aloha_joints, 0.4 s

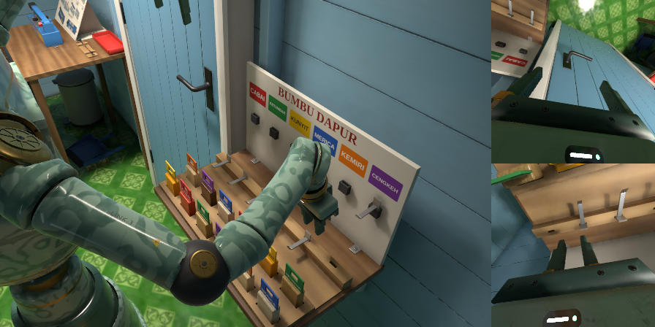R joints 56 52 -46 84 93 -104 54, 549 -400 126, 22 -1 -98, 1 100 -1, 28. L joints 131 25 -104 79 150 -122 102, 522 164 445, 18 14 -97, -16 98 11, 110. Torso joints 380. Base. Camera 98 -777 780, 44 63 -64, 82 -57 0
[2.291, 0.429, -1.807, 1.382, 2.626, -2.134, 1.779, 1.00, 0.974, 0.911, -0.812, 1.462, 1.628, -1.812, 0.943, 0.25, 0.380, 0.000, 0.000, 0.000]

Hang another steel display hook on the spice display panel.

[2.291, 0.429, -1.807, 1.383, 2.625, -2.133, 1.779, 1.00, 0.862, 0.896, -0.836, 1.527, 1.522, -1.694, 0.981, 0.25, 0.380, 0.000, 0.000, 0.000]
